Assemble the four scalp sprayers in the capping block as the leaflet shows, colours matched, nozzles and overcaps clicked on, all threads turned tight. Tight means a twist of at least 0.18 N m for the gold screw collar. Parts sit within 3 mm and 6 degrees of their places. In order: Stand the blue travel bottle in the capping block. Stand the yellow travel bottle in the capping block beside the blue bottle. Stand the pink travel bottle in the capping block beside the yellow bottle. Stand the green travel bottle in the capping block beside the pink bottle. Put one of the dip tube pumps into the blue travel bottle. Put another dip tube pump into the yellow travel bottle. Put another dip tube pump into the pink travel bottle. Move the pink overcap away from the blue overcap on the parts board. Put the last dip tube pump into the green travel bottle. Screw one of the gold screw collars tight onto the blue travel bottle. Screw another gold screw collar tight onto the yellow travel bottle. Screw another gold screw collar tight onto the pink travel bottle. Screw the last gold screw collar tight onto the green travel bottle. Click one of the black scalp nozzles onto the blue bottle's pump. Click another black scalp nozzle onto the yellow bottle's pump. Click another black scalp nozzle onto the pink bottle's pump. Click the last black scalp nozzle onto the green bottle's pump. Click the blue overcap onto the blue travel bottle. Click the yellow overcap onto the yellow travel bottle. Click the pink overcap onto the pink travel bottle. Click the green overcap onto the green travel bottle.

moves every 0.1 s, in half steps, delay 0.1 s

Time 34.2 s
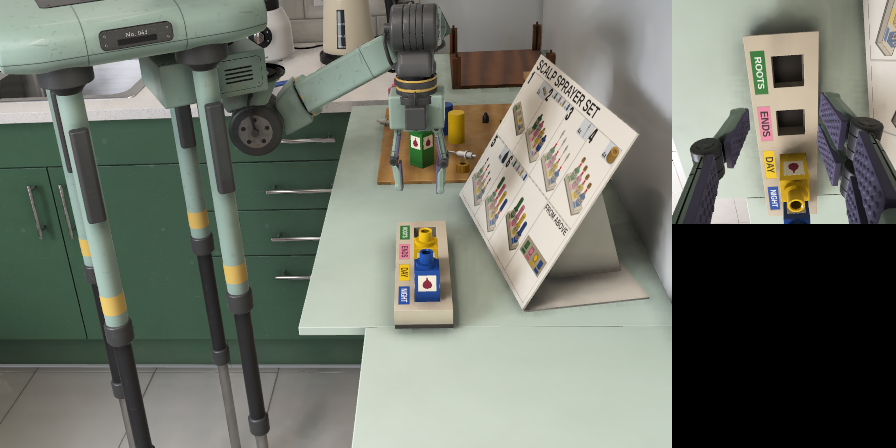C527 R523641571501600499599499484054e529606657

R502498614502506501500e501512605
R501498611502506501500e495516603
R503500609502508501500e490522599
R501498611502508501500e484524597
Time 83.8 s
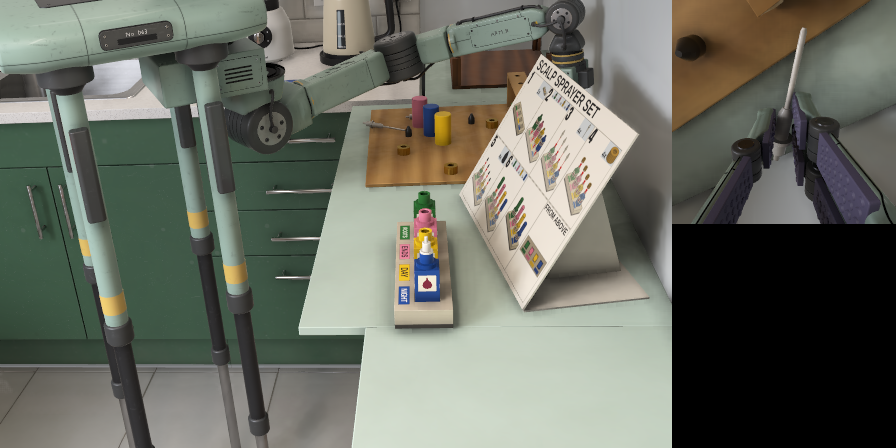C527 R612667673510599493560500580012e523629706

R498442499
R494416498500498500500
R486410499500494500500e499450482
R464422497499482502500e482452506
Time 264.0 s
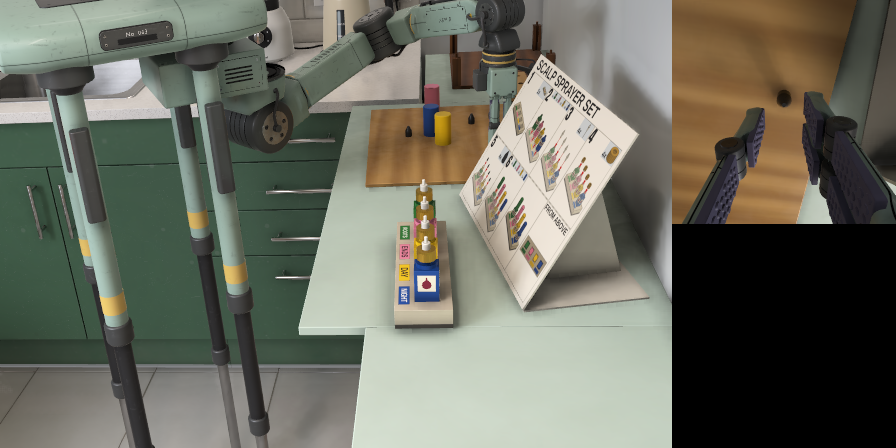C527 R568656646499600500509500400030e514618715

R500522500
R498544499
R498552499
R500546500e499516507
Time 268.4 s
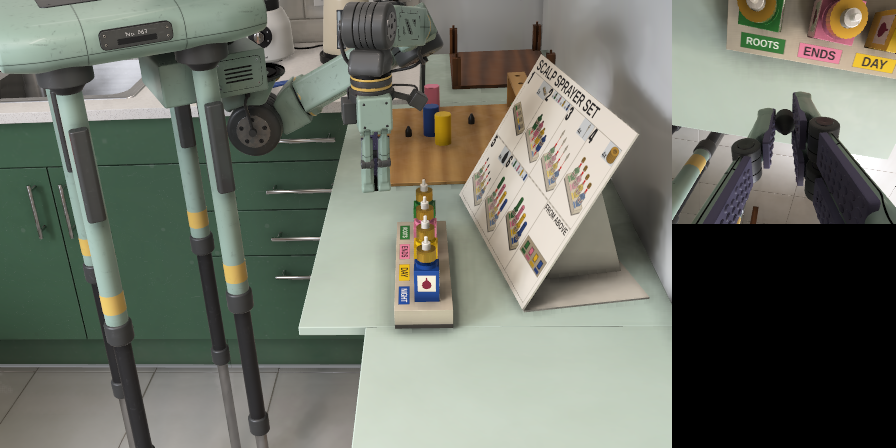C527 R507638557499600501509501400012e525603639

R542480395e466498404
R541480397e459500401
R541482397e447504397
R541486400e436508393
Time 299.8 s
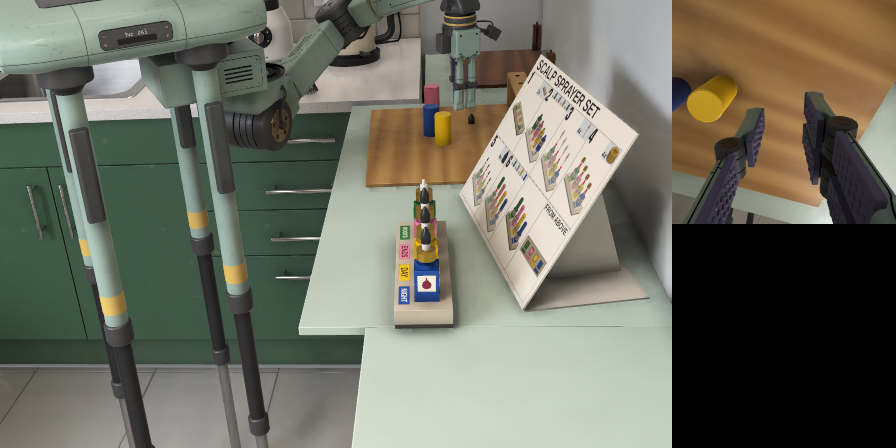C527 R554644675500600499528500404030e491614732

R527518608500494500500e454496522
R527516608503494500500e467508520
R528518606501496498500e478518518
R528518606501496498500e482520516
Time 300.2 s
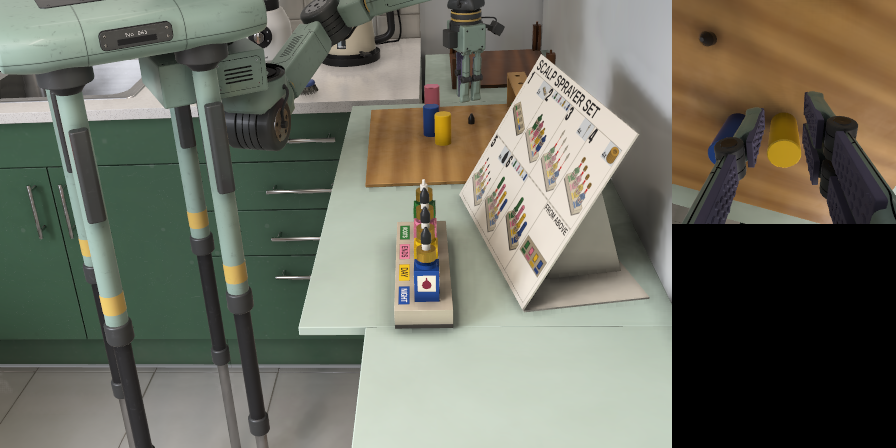C527 R559647695499600500531500405030e484614736

R525516604501494498500e487518513
R524516595e493516509
R514510560
R507504521503498500500
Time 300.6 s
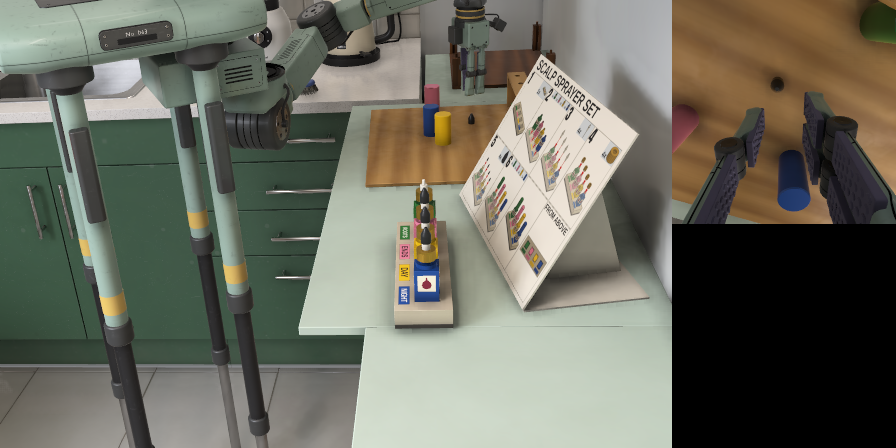C527 R564651717500600499534499406030e481618739

hold
hold
hold
hold
R500520497
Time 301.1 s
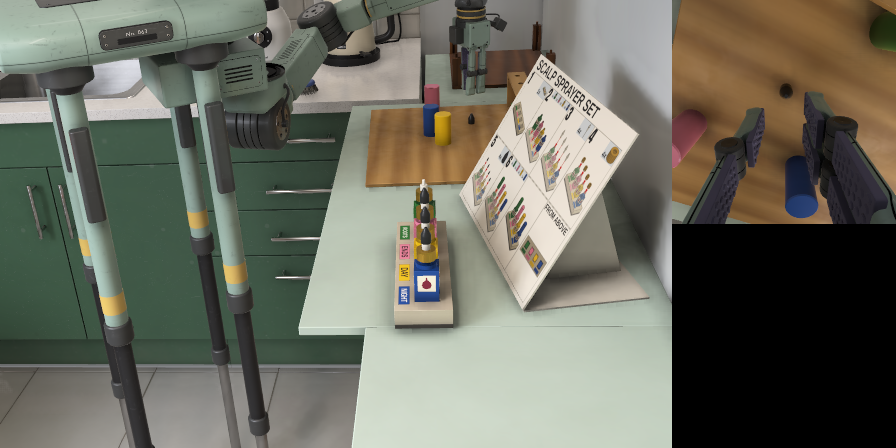C527 R564651717500600500535500406030e481618739

R501542496e491504505
R501558498e486498504
R501558498e488504506
R500554500
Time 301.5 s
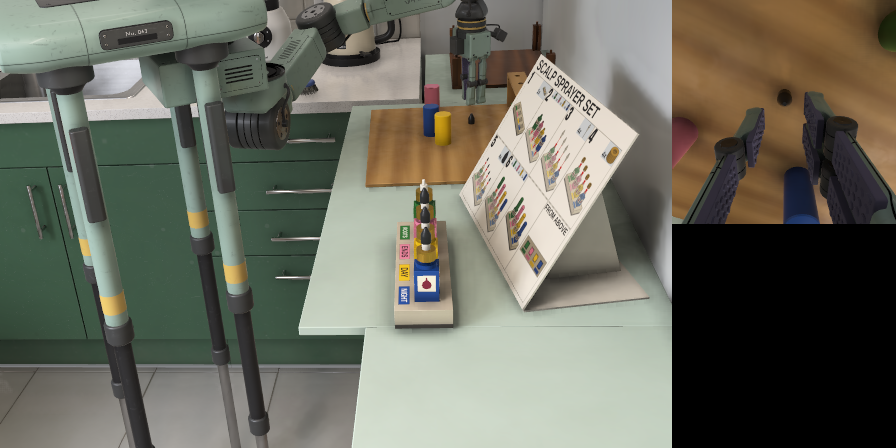C527 R564660716500600501535501406030e480619740

R500544500
R500534500
R500524500
R500514500
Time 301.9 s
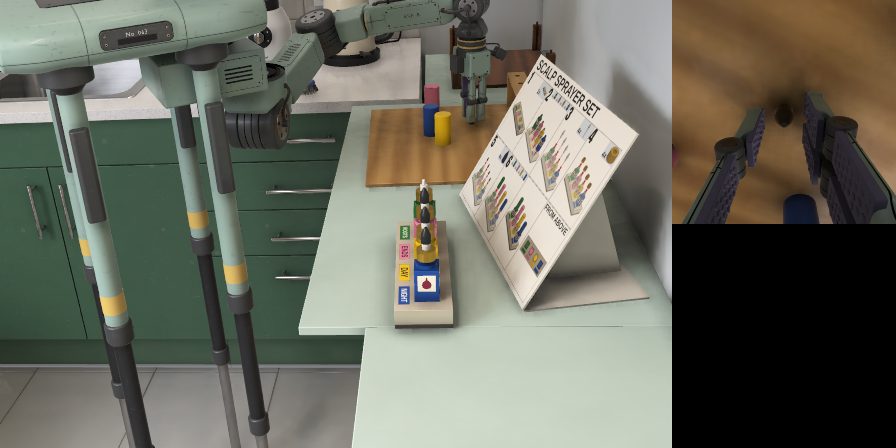C527 R564668716500600500535500406030e479623741

hold
hold
R500500500500500500470
hold
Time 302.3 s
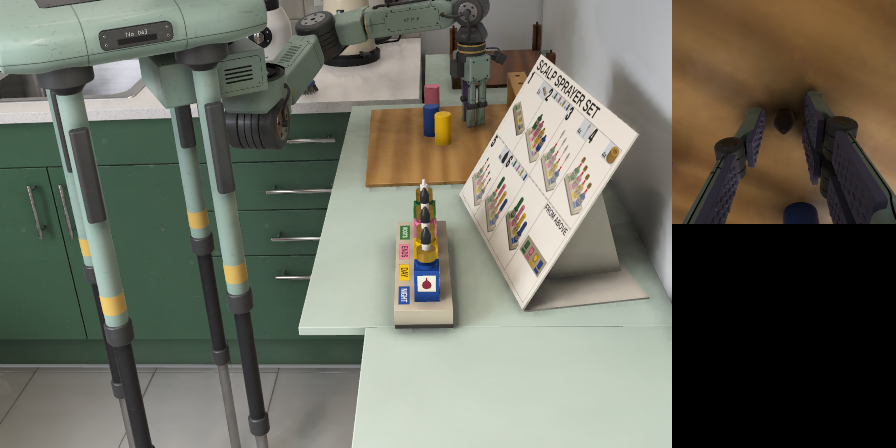C527 R564669716500600500535500406030e479624741

hold
hold
hold
hold
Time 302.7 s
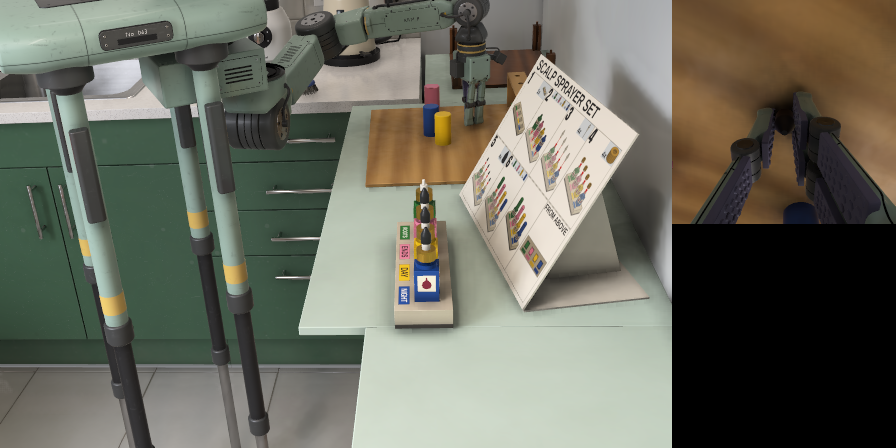C527 R564669716500600500535500406013e479624741

hold
hold
hold
hold
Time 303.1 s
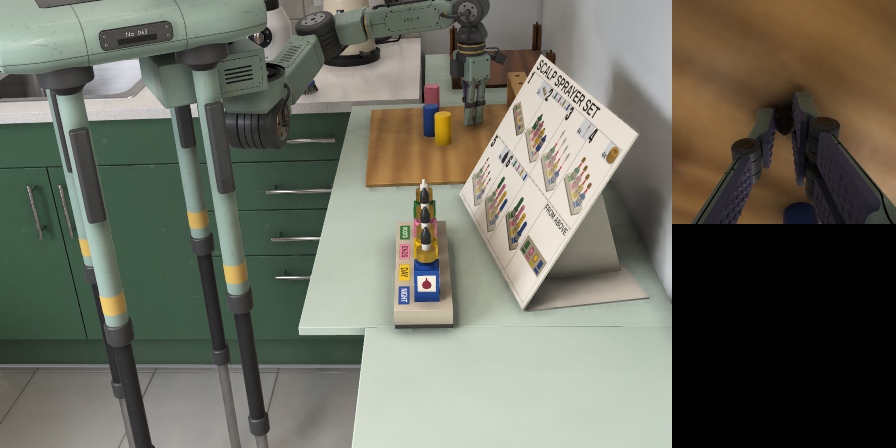C527 R564670716500600500535500406012e479624741

R500472500
R498444496e502470491
R496422482e504456485
R492422465e506456482
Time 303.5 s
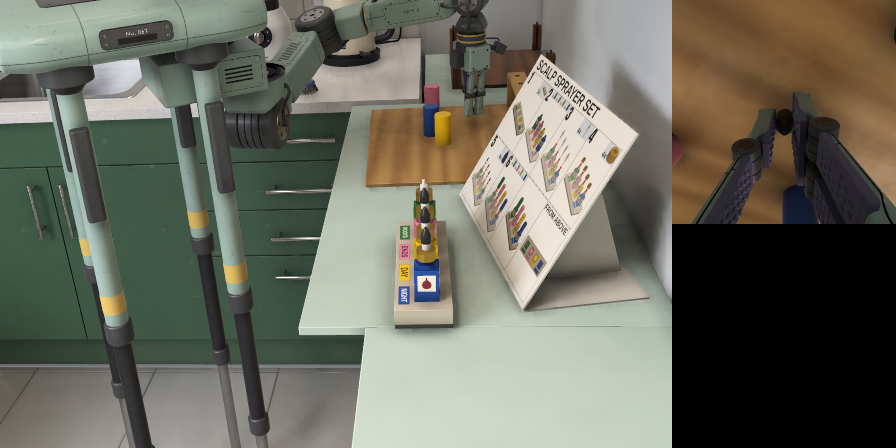C527 R564660715500600500535500406012e479619740

R486430440e506460482
R478448419e508466483
R475466403e510472485
R473480399e512478484
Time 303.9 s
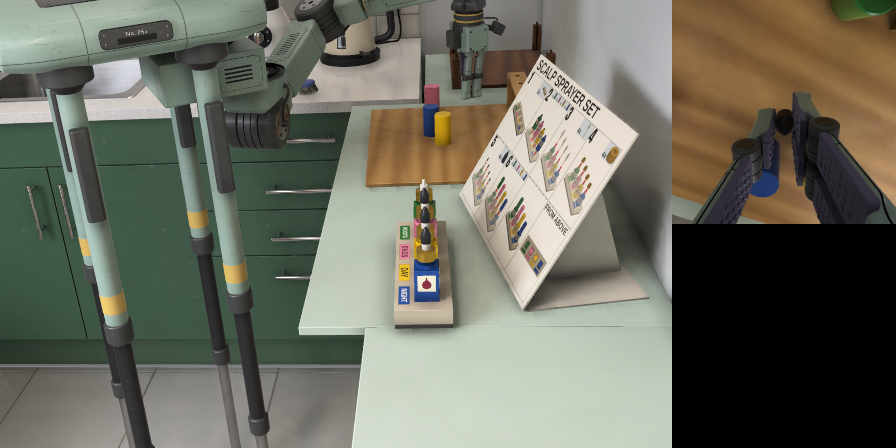C527 R560648699500600501535501406012e481611736

R471486395e516480482
R472488394e520476478
R472486394e525474474
R470486392e528472471
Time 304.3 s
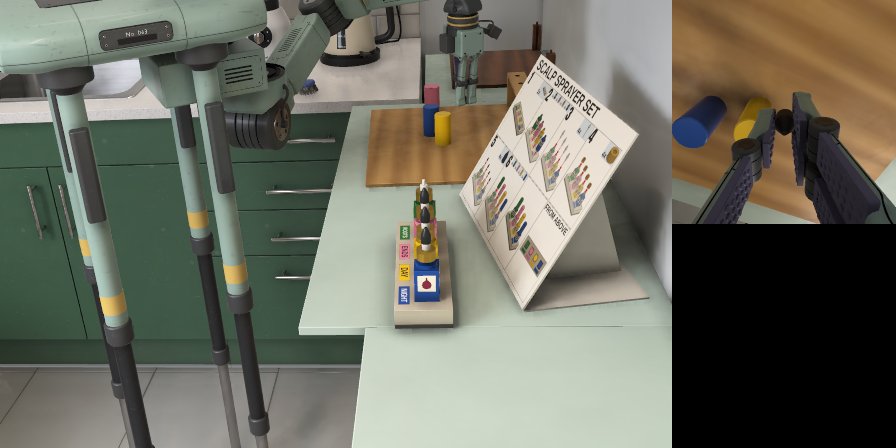C527 R554645678500600501535501406012e485606731

R472486394e541490471
R472486394e552502470
R472486394e551494461
R472486394e555494457
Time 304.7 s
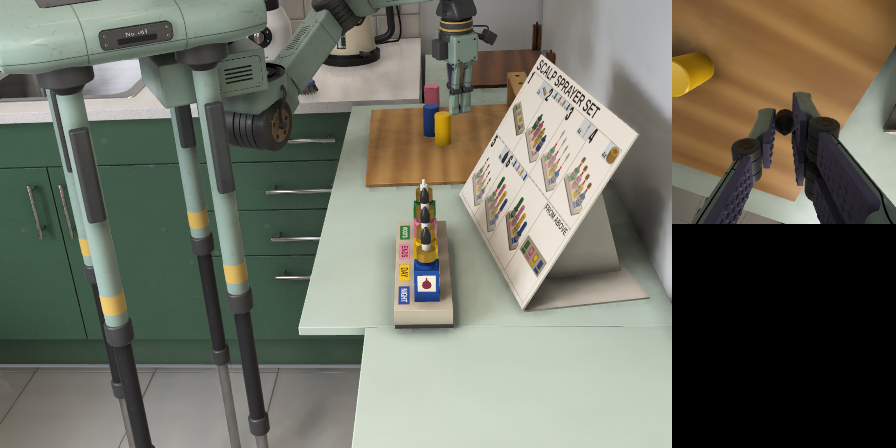C527 R548642655500600501535501406012e495604724

R472486394e560500450
R474486395e558496446
R472486394e562502437
R471484395e558496434
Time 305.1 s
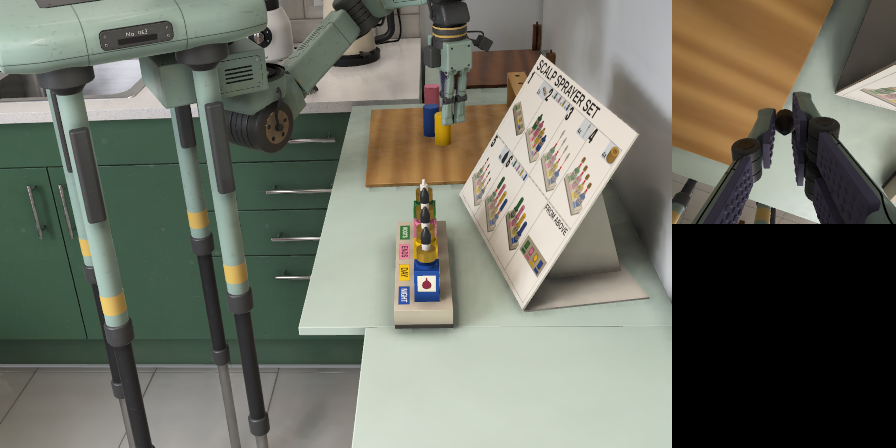C527 R542639633500600501535501406012e507603712

R472486396e547488428
R472486396e552496421
R472486394e550498414
R472486394e546502409
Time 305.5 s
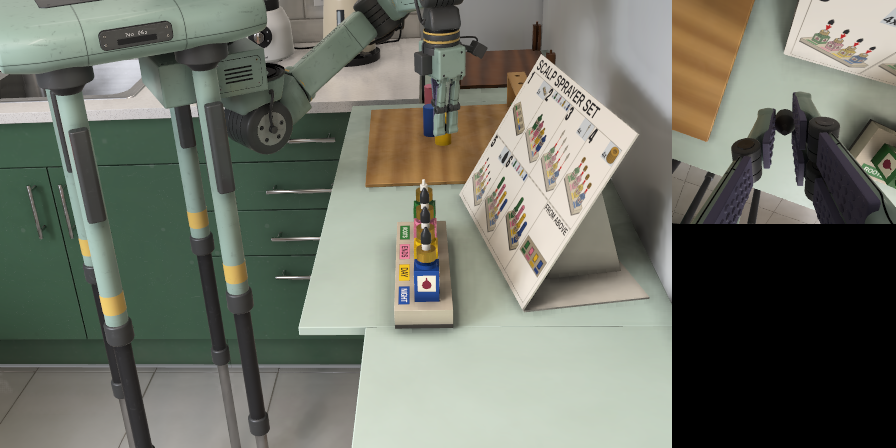C527 R537637614500600501535501406012e515601700

R472488396e542506405
R472488394e530496404
R472486394e519486402
R470484392e519502395
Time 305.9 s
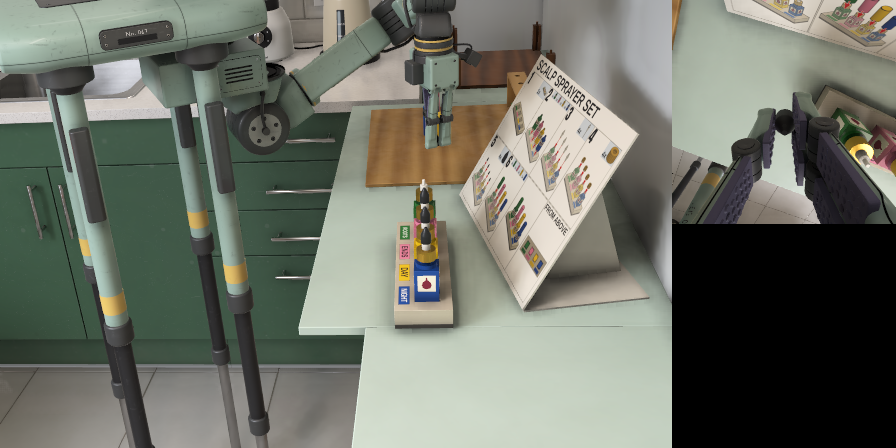C527 R531634592499600501535501406012e524601680

R473490399e515510400
R476500407e506504413
R483518438e503504448
R490532467e506512479
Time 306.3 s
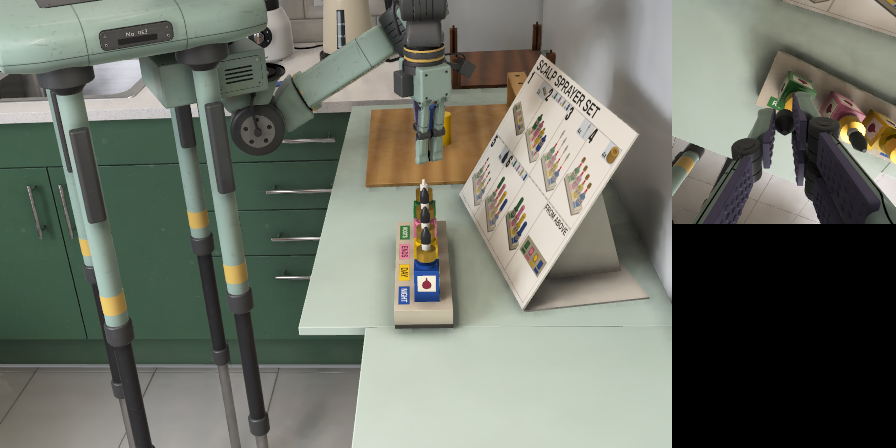C527 R525633570500600501535501406012e527601655

R499528492e506512502
hold
hold
hold
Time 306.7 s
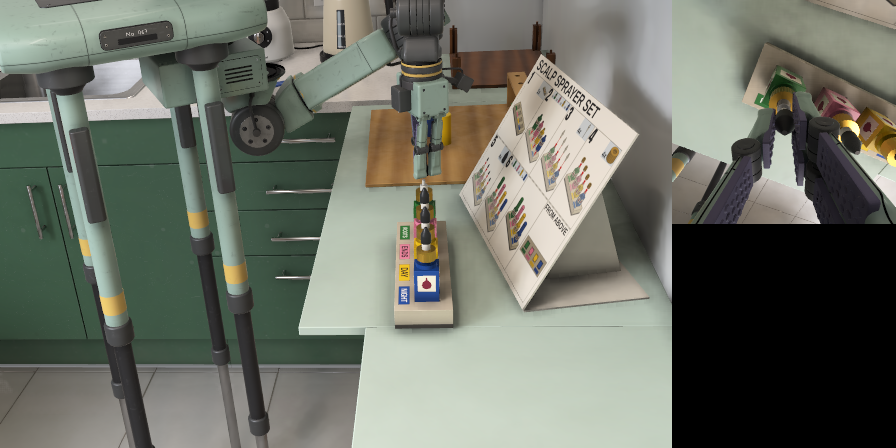C527 R525637569500600500535500406012e527603655

R499512502
R498522503
R499524502
R500520500
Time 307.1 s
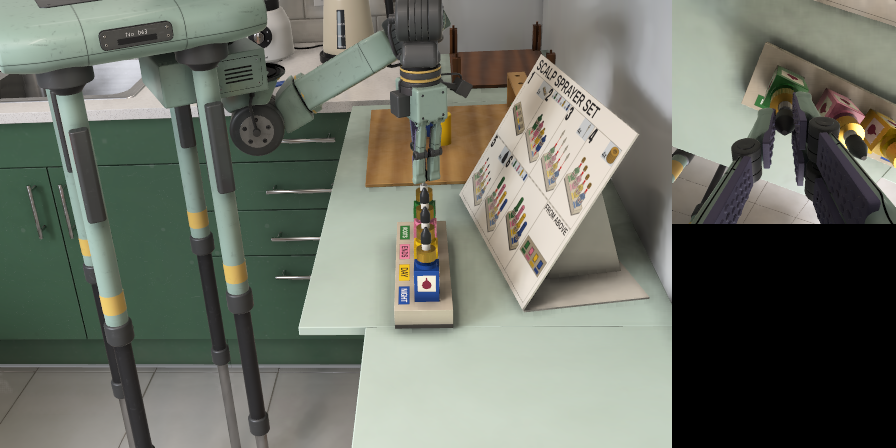C527 R525640569500600500535500406012e528604656

R499522502
R499524502
R502520501
R502514501
